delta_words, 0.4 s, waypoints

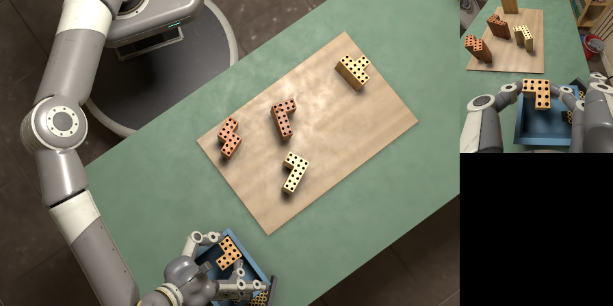R -20 1230 -49, 60 66 45, 60 0 -80, 48, tips 0 -38 176, 30 106 172, 0 34 178, -30 106 172. Base. Camera 1355, -1 99 14, 100 1 0

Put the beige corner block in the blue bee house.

R down 10 away 1 close 15t500527491i500502499m500460484r500502499 B500500500
